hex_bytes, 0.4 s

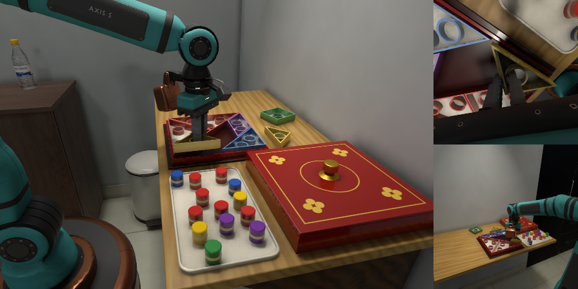R -44 310 636, 0 100 0, -53 0 -85, 12. Camera 366, 0 46 89, 100 0 0

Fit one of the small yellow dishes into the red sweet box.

801806874800800800EDA
